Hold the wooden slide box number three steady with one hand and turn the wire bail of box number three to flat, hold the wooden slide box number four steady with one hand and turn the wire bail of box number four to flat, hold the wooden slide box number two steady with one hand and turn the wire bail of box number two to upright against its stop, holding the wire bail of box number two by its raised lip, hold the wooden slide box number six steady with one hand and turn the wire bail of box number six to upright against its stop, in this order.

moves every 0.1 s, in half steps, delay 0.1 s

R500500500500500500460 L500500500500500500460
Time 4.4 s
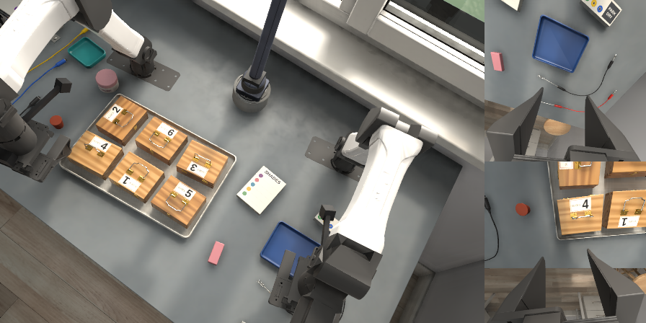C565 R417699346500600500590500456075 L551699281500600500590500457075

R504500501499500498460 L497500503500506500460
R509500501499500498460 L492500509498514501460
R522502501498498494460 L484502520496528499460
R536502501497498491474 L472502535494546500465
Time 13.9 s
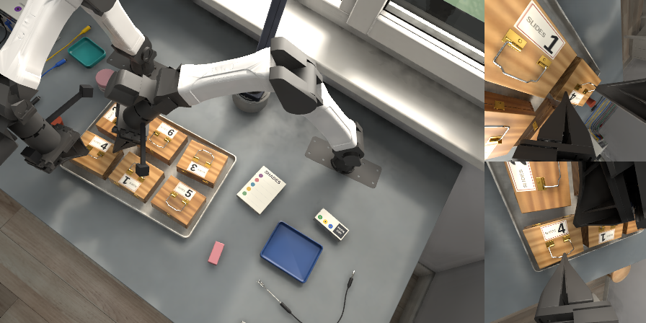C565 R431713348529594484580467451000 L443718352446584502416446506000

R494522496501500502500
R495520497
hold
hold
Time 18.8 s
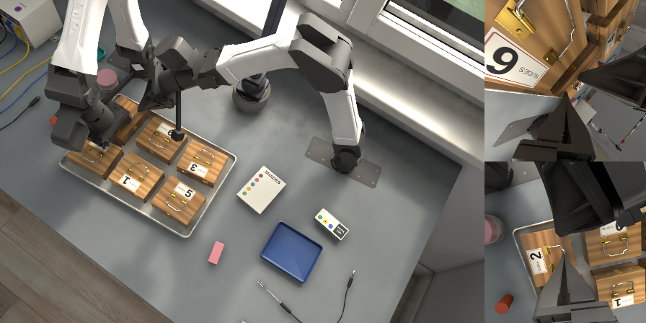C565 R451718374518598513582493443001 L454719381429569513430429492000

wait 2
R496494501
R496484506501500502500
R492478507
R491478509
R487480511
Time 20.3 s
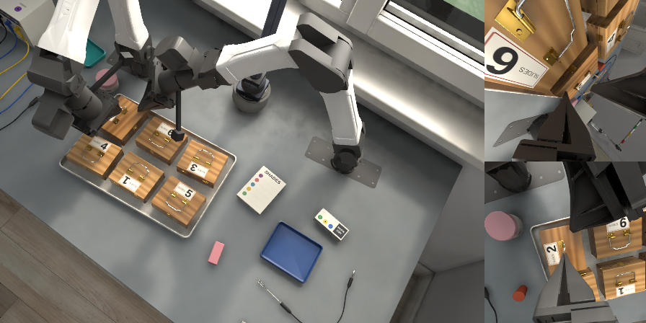C565 R445712378516598513581494442001 L454719381429569513430429492000

hold
R492502507501496504517
hold
hold
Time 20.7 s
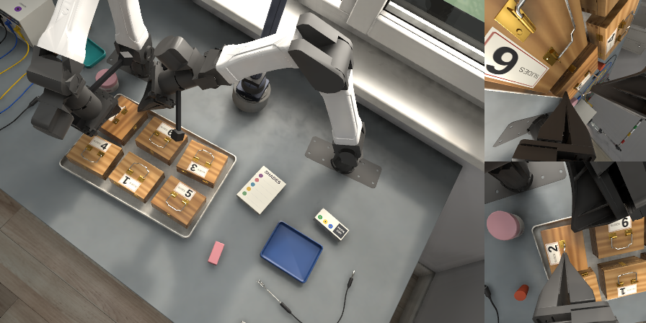C565 R445712378516598513582495443018 L454719381429569513430429492000

hold
R496500501 L553558493500498468500
R501498497499500498500 L528526497500500487500
R506496494497502497500 L504494501501500502500
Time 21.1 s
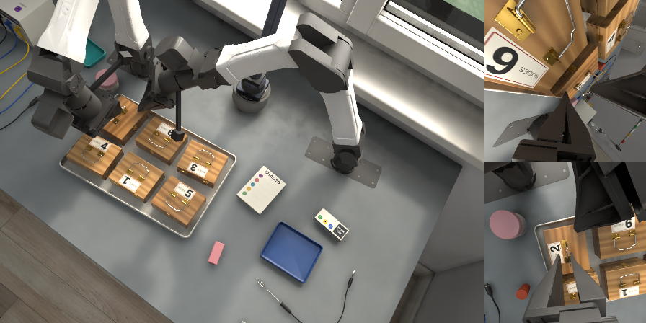C565 R444712379515598514582495443018 L454718381428568513431429492000

R506492494497502497500 L499478498499500504500
R503488497 L499468496
R504480499499498498500 L501458496
R504476499497494499500 L504452499
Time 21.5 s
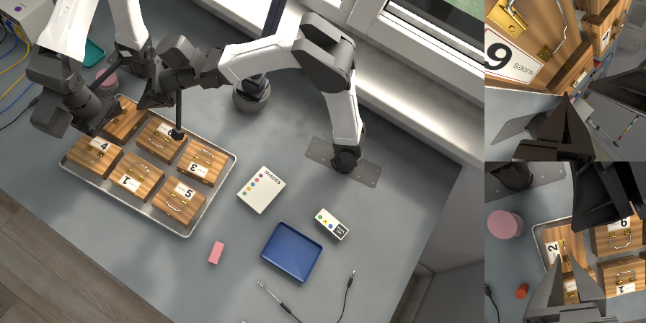C565 R445710378517598512582493443018 L453714380426566513433426492000

R508480493493482498500 L511458494497502499500
R516486486488468496500 L521474487495502497500
R527492479484454495500 L531490479492504496500
R533496472479444494500 L540498474492504496500
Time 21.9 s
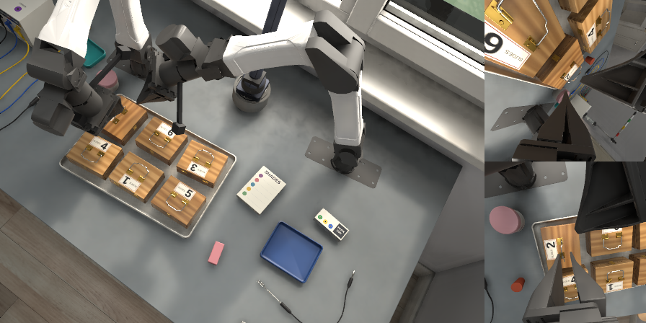C565 R447707376517598509589489455018 L456707379427567512432427494000

R538500468475436494500 L545500470492504494500
R542502467475434494500 L547500470492504494500
R542500467475434494500 L547502470490504495500
R542498467475434494500 L549502469490504495500
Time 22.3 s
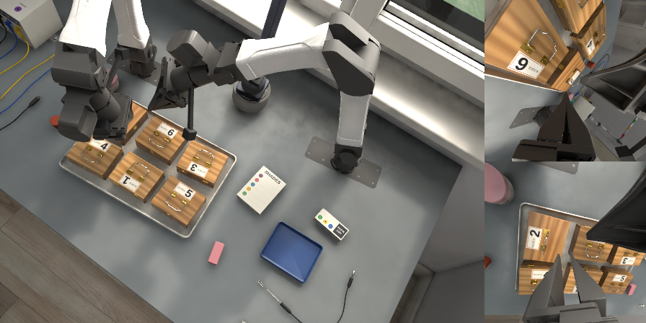C565 R455707369519598500598481502018 L465707373429570510430429500000

R542498467475434494500 L551502468492502494500
R542498467477434495500 L550502467492502496500
R540498468477434495500 L548502467491504497500
R539500470475436494500 L547504470490504495500
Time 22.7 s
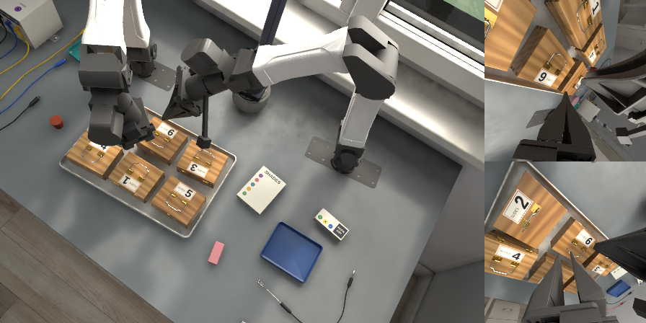C565 R463707363524597494587481546018 L474707366431572507428431506000

R534502476477438493500 L540506474492504494500
R527504480477442495500 L532510481492502494500
R517504488484454495500 L520510489492502496500
R508502493489468497500 L513508494
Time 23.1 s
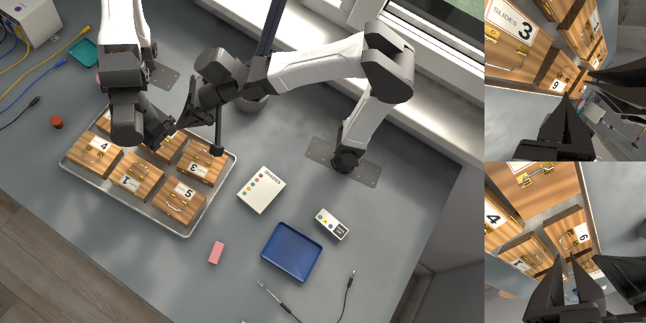C565 R468707359530595491563487576018 L480709363434575505426433510000

R503500497493484498500
hold
hold
hold
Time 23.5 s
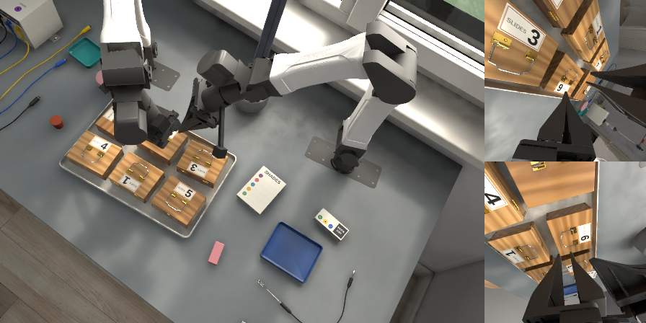C565 R469707359532594490558489581018 L481709363434575505426434511000

R500510500500498500500 L497514499
R500520500501498502500 L498530501500502500500
R500526500 L498536501
R499526498499500503500 L498534501
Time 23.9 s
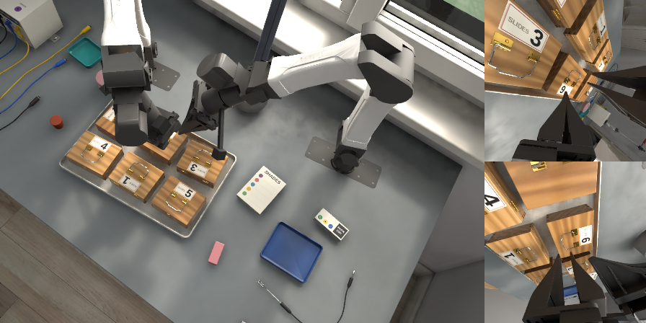C565 R468710359531595491558489581018 L480714363434575505426434511000

R499526498 L498528501
R500524500 L501524502499500498500
R501522502 L513528502501502491500
R501520502 L530536501503500482500
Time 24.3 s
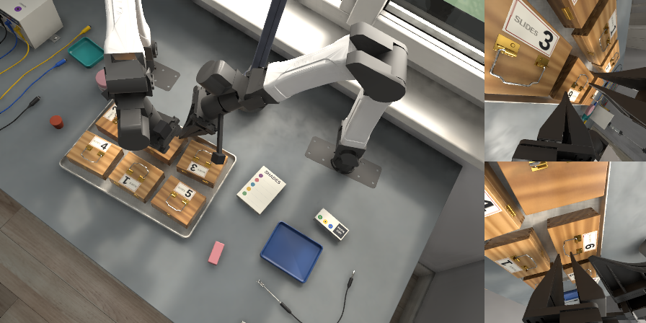C565 R469715359530595490558490581018 L481719363435576505425435512000

R500516500 L547544503504500473500
R499512498 L566558501503500463500
L570562502504500461500
R500504500
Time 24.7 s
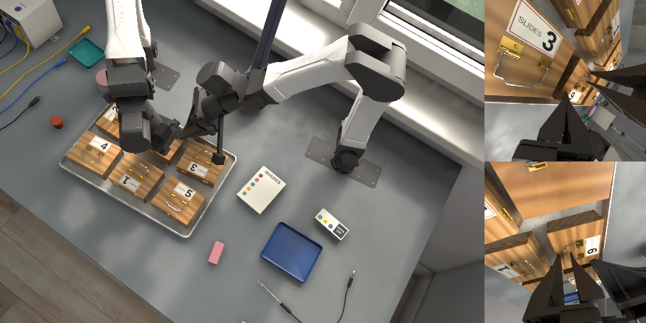C565 R469717359530595490558490581018 L482719363437577505424437512000

R500504500500500500497
hold
R501504502503500501497
hold
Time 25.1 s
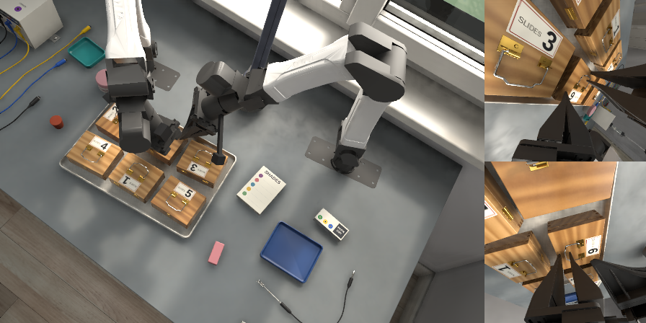C565 R468717359530595490558491581012 L482719363437577505424437512000

R501504502502500499497
hold
R502502506502500499497
hold
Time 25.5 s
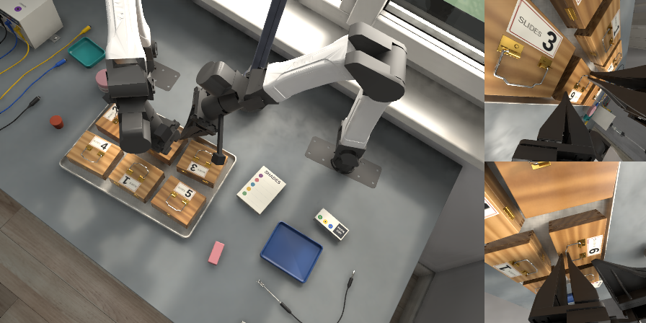C565 R469717359530595490557490581001 L482719363437577505424437512000

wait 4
R501494504502500499500
R504486507502498499500
R506480511
R507480515504500499500
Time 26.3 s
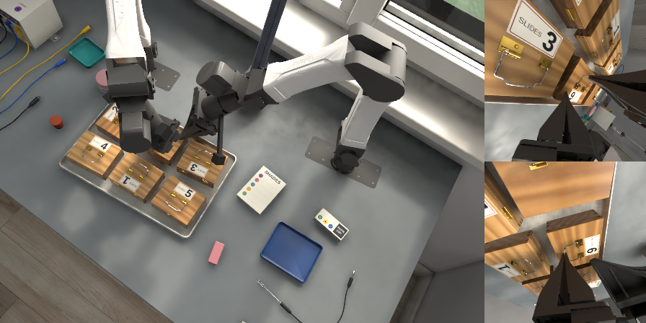C565 R469715359530595490557490582001 L482719363437577505424437512000

R508482518
R511486520
R512488523
R513490527
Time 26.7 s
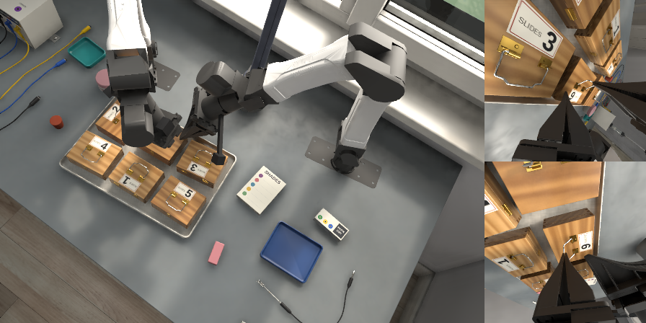C565 R470712361530595490557491582001 L482719363437577505424437512000

R513494534507500496500
R515498537509502497500
R511500532509502497500
hold
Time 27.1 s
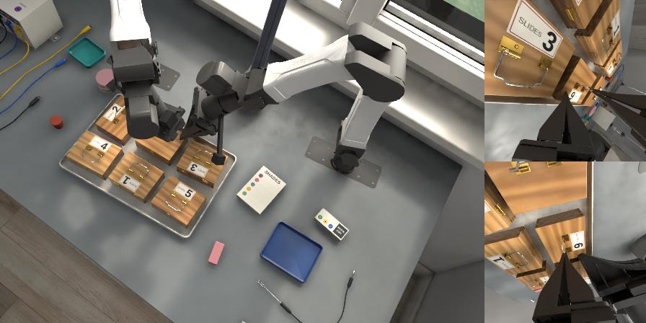C565 R472711364531595490557490582001 L482719363437577505424437512000

hold
R501502516508500499517
hold
R502500512
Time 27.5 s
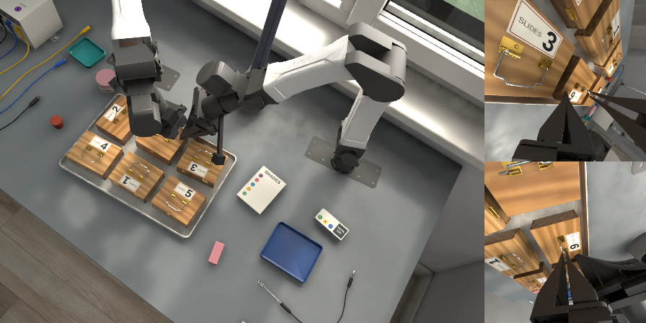C565 R472711366531595493557488582018 L482719363437577505424437512000

hold
L564554502505500465500
R504500499499502498500 L551540500504498473500
R502500493497500499500 L534524501503498484500
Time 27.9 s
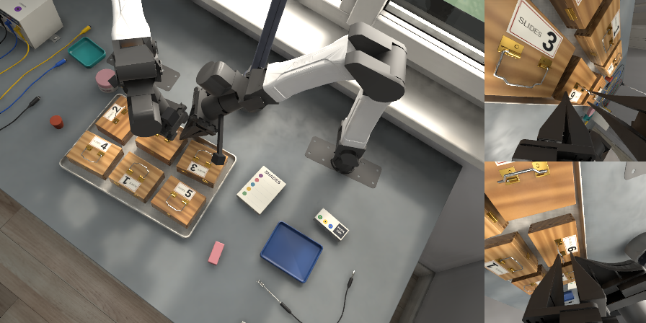C565 R472711366531595493557488581018 L481719363436577505424436512000

R501498489496500499500 L518508496501498496500
R499496490 L503494495501498502500
R500490494498500501500 L499478496501498502500
R499480498498500501500 L499466498
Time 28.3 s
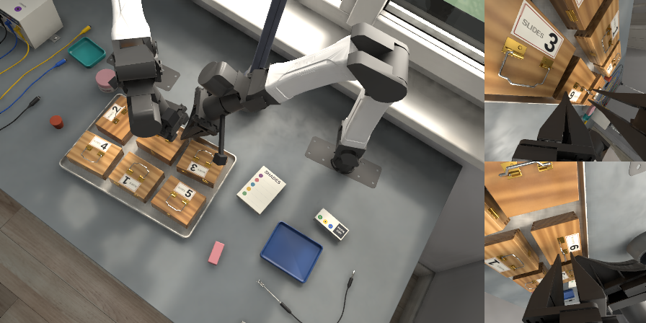C565 R472710365531595491557489582018 L481716362434575505425434511000

R494468502 L502448499500500500500
R492456507 L506438498
R478452516 L517440494
R465454527 L532452489
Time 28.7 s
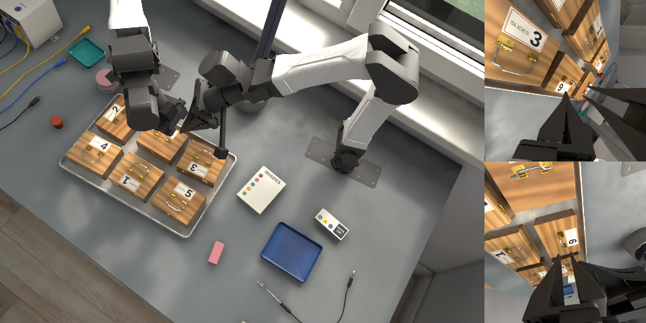C565 R469702366530595491557490581018 L483705362434575505426434511000

R453458537 L546464485
R449458544 L554470484
R451460544 L558474483
R457462542500500500532 L558476483500500500540
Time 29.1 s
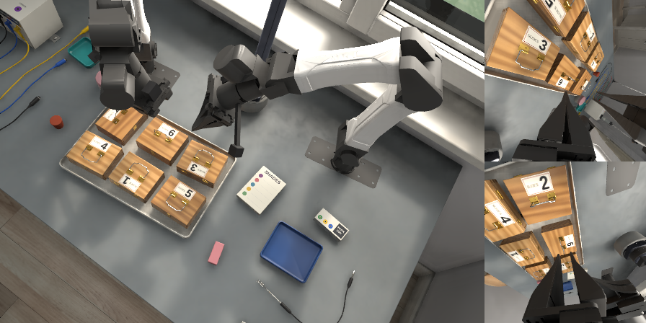C565 R461695373530595491557490581018 L491700359434575505426434511000

R468466532 L552478485500500500540
R478470524 L544480487499500498539
R496478512 L529486492
R508484504 L516492497
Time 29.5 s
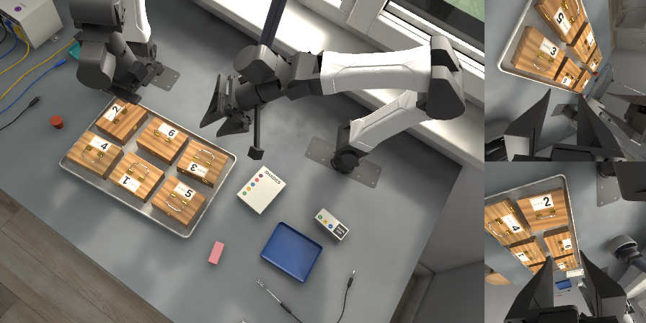C565 R457689378530595491557490581050 L500696356434575504425434511050

L508496499500500500500
R504496499
L502500499
hold
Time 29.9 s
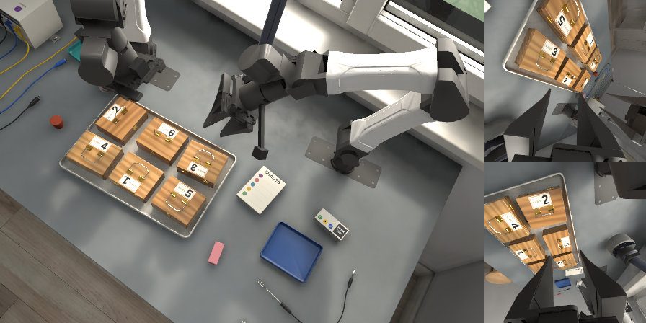C565 R457689378530595491557490582050 L500696356434575504426434511050

hold
hold
hold
hold
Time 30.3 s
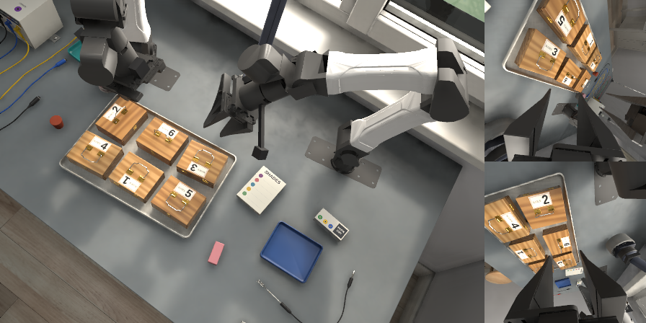C565 R457689378530595491557490582050 L500696356434575504426434511050

hold
hold
hold
hold
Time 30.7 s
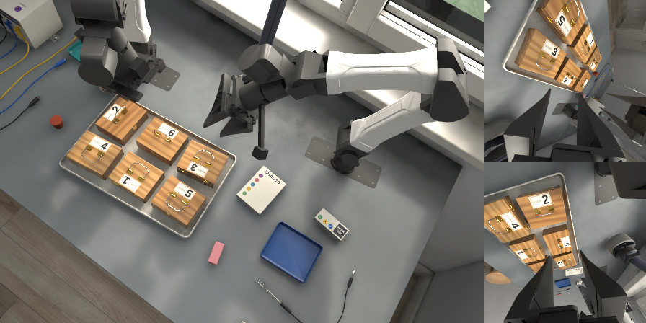C565 R457689378530595491557490582050 L500696356434575504426434511050

done
